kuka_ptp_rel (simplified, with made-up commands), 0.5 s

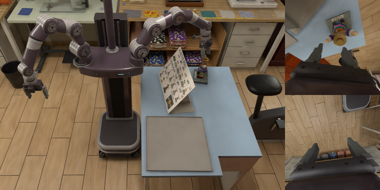R joints 43 9 37 96 0 39 -43, 321 -432 249, 0 0 -100, 0 100 0, 94. L joints 112 34 28 63 18 52 -74, -82 679 252, 20 17 -96, -76 65 -4, 62. Torso joints 813. Base. Camera 1305 184 1374, -66 2 -75, 1 100 1

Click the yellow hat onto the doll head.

R: PTP_REL {A1 0.05, A2 -0.12, A3 0.03, A4 0.11, A5 0.02, A6 -0.04, A7 -0.06}
L: PTP_REL {A1 -11.16, A2 -14.38, A3 4.27, A4 14.66, A5 -15.75, A6 -2.39, A7 20.02}
L: GRIP(93.5)
